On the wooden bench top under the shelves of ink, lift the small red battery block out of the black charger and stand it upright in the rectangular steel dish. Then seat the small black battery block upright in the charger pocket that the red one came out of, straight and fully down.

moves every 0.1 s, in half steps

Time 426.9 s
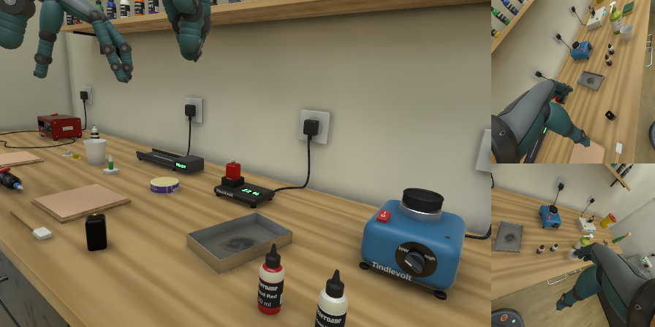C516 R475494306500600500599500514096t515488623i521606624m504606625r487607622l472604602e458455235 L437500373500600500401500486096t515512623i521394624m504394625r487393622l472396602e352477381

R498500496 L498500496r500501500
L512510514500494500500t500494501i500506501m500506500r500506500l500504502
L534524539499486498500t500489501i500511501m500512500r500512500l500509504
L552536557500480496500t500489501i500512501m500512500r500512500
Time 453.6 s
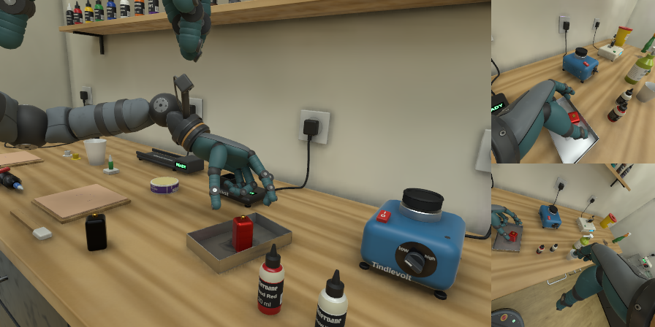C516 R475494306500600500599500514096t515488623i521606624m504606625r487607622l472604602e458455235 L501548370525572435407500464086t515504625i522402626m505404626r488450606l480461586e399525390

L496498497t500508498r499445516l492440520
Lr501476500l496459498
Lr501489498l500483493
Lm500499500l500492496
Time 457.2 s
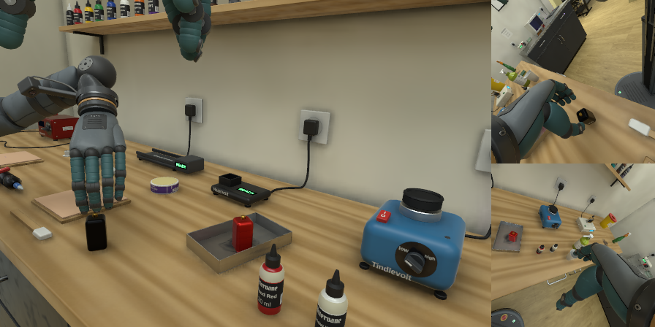C516 R475494306500600500599500514096t515488623i521606624m504606625r487607622l472604602e458455235 L440548365501600496464504593052t515487624i521420625m504420625r488419622l473417609e374526387

hold
L498526501502498499500
L497552504502496499500t500497500i500503500m500503500r500503500l500503500e485514488
L496554502t500495500i500505500m500505500r500505500l500505500
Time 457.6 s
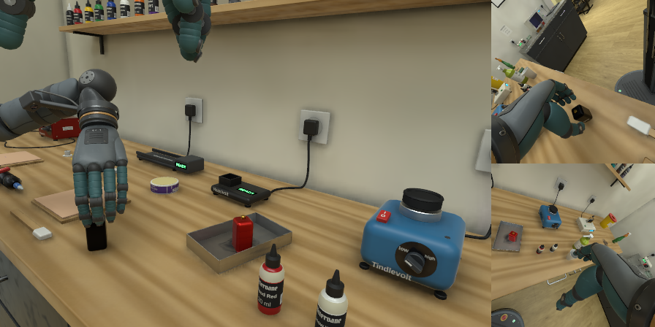C516 R475494306500600500599500514096t515488623i521606624m504606625r487607622l472604602e458455235 L440555365501600497463504593050t515486624i521421625m504422625r488420622l473419609e373528386

L497538499t500495500r500505500l500505500
L499518498t500495500i500505500m500505500r500505500l500505500
L499506498t500496500i500504500r500504500l500504500
Li500502500m500501500
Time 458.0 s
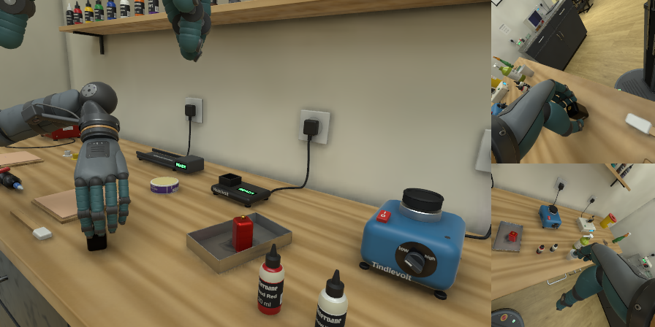C516 R475494306500600500599500514096t515488623i521606624m504606625r487607622l472604602e458455235 L440560366502600497463504593038t515480624i521427625m504427625r488426622l472425609e371530384

Lt501486497i500507499m500503499r500506500l500505500
Lt500497500i500504500m500505500
Lt500497500i500504500r500506500l500505500
Lt499505501i500498500r500506500l500505500
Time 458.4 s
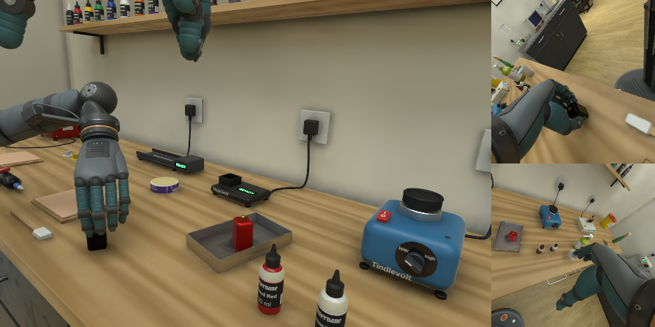C516 R475494306500600500599500514096t515488623i521606624m504606625r487607622l472604602e458455235 L440559366502600497463504593029t515475624i521431625m504431625r488432622l472430609e371530384

Lm500505500r500506500l500505500
Lr500506500l500505500
Lt500501500m500505500r500506500l500505500
Li500499500m500502500r500506500l500505500
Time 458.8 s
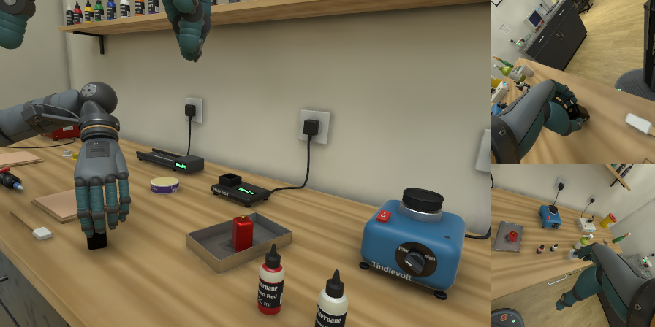C516 R475494306500600500599500514096t515488623i521606624m504606625r487607622l472604602e458455235 L440559366502600497463504593032t515479624i521429625m504436625r488440622l472436609e371530384

Lt501484497i500506499m500503499r500497500l500499500
Lt503470491i499514497m500506497
Lt504461485i499519495m500510496
Lt503467486m500514494
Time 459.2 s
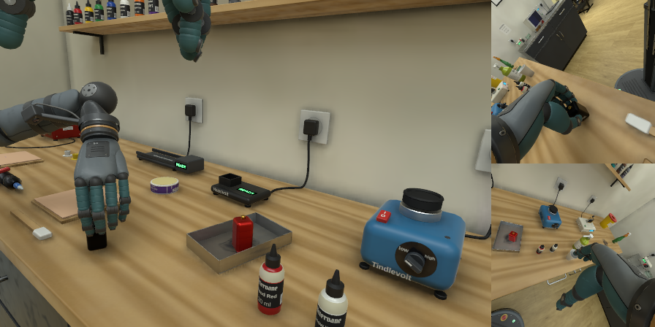C516 R475494306500600500599500514096t515488623i521606624m504606625r487607622l472604602e458455235 L440559366502600497463504593024t516471623i520431625m504433626r488436622l472435609e371530384

Lt502467486i500520494m501517493r500502500l500502500
Lm501518493
hold
L499494498
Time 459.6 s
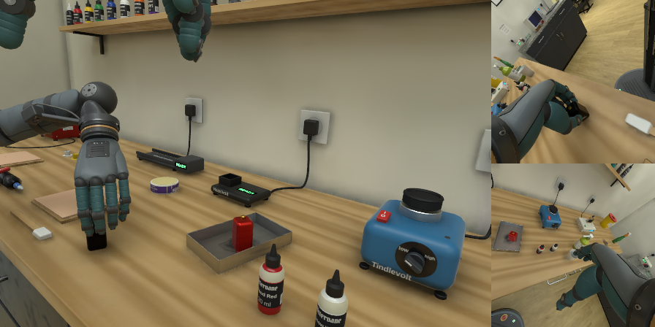C516 R475494306500600500599500514096t515488623i521606624m504606625r487607622l472604602e458455235 L440559366502600497463504593024t516471624i521432625m504434626r488438622l472437609e371530384

L503470505
L509444513500498500500
L516440521500486500500
L522448529500474500500
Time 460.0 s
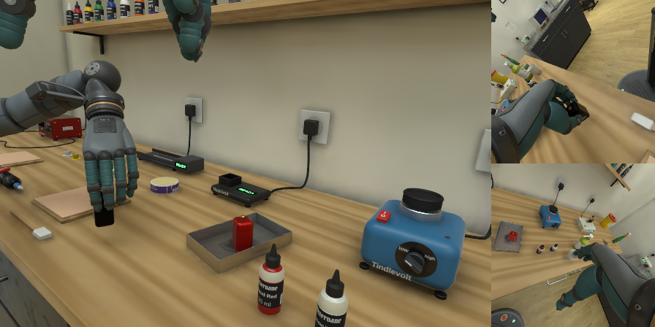C516 R475494306500600500599500514096t515488623i521606624m504606625r487607622l472604602e458455235 L443549370502600497456504590024t516472624i521432625m504434626r488438622l472437609e374526387

L525464535500466500500
L528476537500464500500
L530486541501464497500
L531494543501464497500
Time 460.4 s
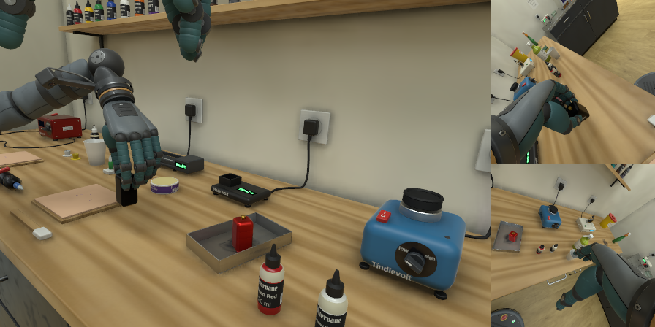C516 R475494306500600500599500514096t515488623i521606624m504606625r487607622l472604602e458455235 L450544379503600497434504575024t516472624i521432625m504434626r488438622l472437609e376524389

L531498543500464500500
L531498543502464499500
L531498543501464497500t501467486
L533498542501464497500
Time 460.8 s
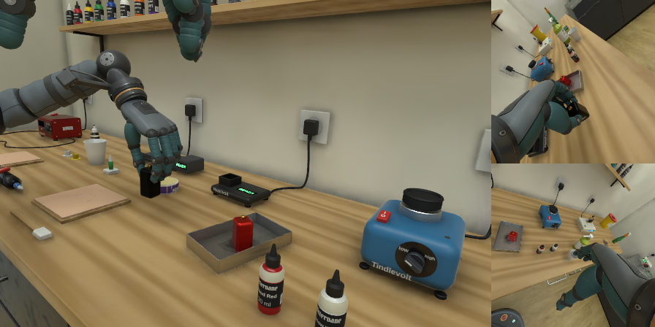C516 R475494306500600500599500514096t515488623i521606624m504606625r487607622l472604602e458455235 L457544389504600498416505554024t516472624i521432625m504434626r488438622l472437609e378523390

L533498542502464499500e507480510
L531498543502464499500e507478510
L530500541499464498500
L531498543499464498500
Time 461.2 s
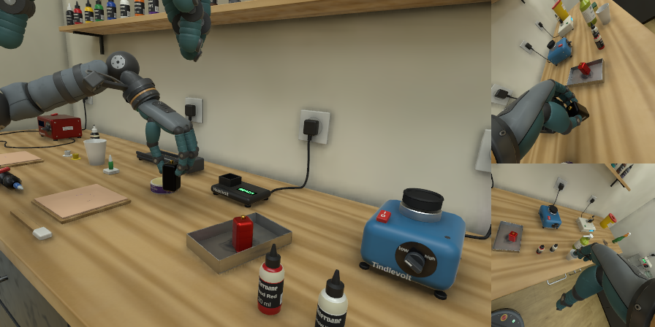C516 R475494306500600500599500514096t515488623i521606624m504606625r487607622l472604602e458455235 L464544398505600499405505532024t515472624i521432625m504434626r488438622l472437609e380519392

L531498543501464497500
L531496543501464497500
L530498541502464499500
L532498540502464499500
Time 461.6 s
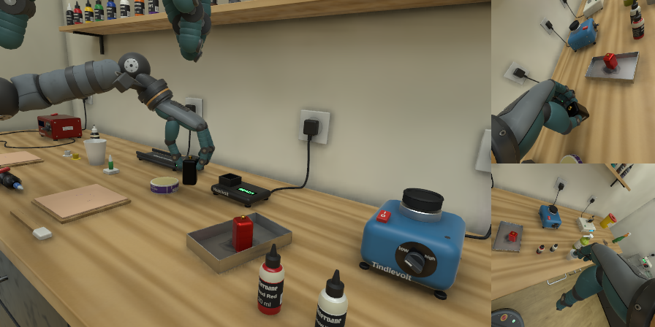C516 R475494306500600500599500514096t515488623i521606624m504606625r487607622l472604602e458455235 L472545409505600501400505501024t515472624i521432625m504434626r488438622l472437609e383513394

L532498540501464497500
L532498540501464497500e519422515
L526500538500466500500e523376513
L521498536500468500500e537368501
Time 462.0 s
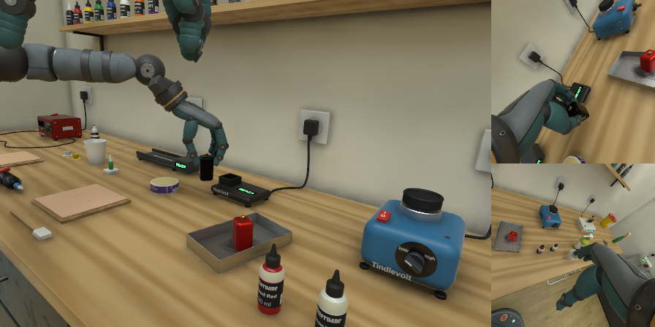C516 R475494306500600500599500514096t515488623i521606624m504606625r487607622l472604602e458455235 L479545419505600502403506475024t515472624i521432625m504434626r488438622l472437609e387496397

L523498535501468497500e550398492
L528500537501466497500
L531500538499466498500
L534500539499464498500
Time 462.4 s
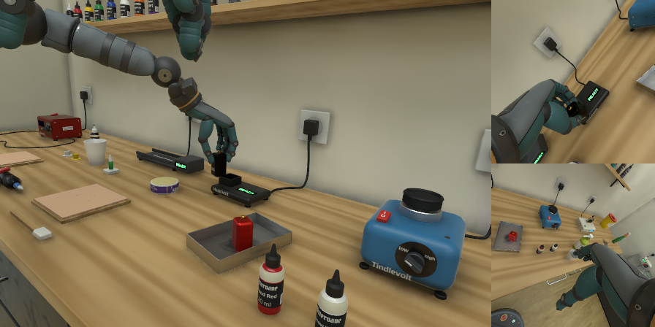C516 R475494306500600500599500514096t515488623i521606624m504606625r487607622l472604602e458455235 L486545428506600503413507451024t515472624i521432625m504434626r488438622l472437609e399479395

L531500538502464499500
L528500537502466499500
L520500526501476497500
L507498510
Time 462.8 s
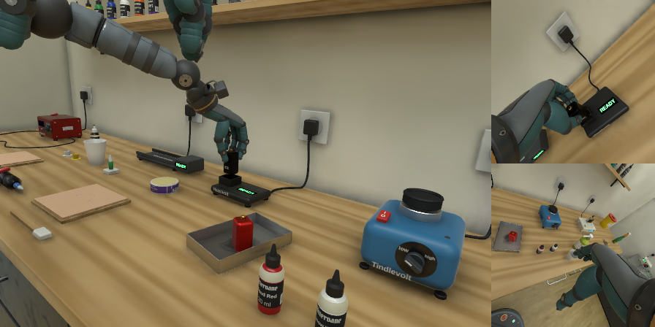C516 R475494306500600500599500514096t515488623i521606624m504606625r487607622l472604602e458455235 L492546435506600505425507434024t515472624i521432625m504434626r488438622l472437609e412476391

L498496501500498500500
Lt501467487m501518492
hold
L497498495502500499500
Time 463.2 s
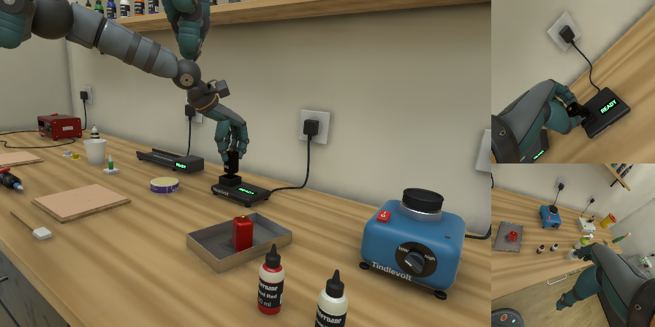C516 R475494306500600500599500514096t515488623i521606624m504606625r487607622l472604602e458455235 L492545436506600504426507434024t514472624i521433625m505434626r488438622l472437609e413476391

hold
hold
Lt504466486i499516495
hold
L495498496
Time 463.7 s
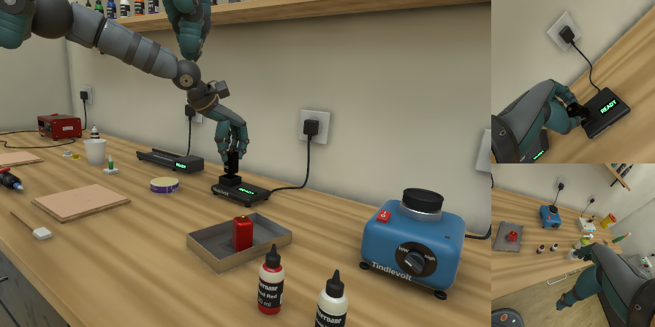C516 R475494306500600500599500514096t515488623i521606624m504606625r487607622l472604602e458455235 L492545436506600505426508434024t513473624i522434625m505434626r488438622l472437609e413476391

L495496494e507496496
L495496494
Lt505466486i499517494
hold
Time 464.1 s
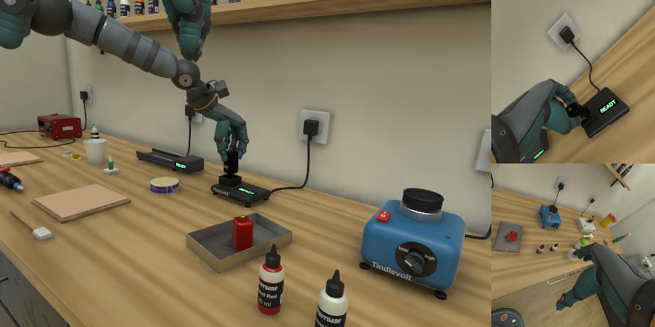C516 R475494306500600500599500514096t515488623i521606624m504606625r487607622l472604602e458455235 L492545435506600505426508434024t513473624i522434625m505434626r488438622l472437609e413475390

hold
L496504500501490502500
L496510502503484501500
L497514499t506466486
